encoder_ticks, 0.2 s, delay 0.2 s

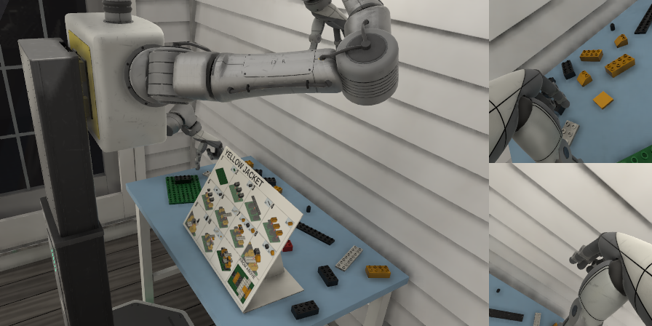R joints 79 72 -34 116 -99 101 -122, 518 -221 1327, 0 0 -100, 100 0 0, 104, tips 9 -10 133, 25 112 135, 7 113 135, -11 113 131. L joints -2 52 -44 125 16 -50 46, 432 229 817, -6 -16 -99, -95 31 0, 59, tips 10 1 134, 17 -102 135, 7 -47 79, -11 -44 70. Torso joints 822. Base. Camera -239 -1029 1572, 49 74 -46, 85 -52 6
2946,2870,1658,3371,918,3201,656,104,9,-10,133,25,112,135,7,113,135,-11,113,131,2031,2635,1551,3475,2225,1477,2567,59,10,1,134,17,-102,135,7,-47,79,-11,-44,70,822,0,0,2048

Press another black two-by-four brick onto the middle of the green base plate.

2945,2871,1659,3372,919,3201,656,104,9,-10,133,25,112,135,7,113,135,-11,113,131,2200,2546,1499,3368,2254,1403,2526,58,10,0,134,17,-101,135,7,-47,80,-11,-44,71,822,0,0,2048
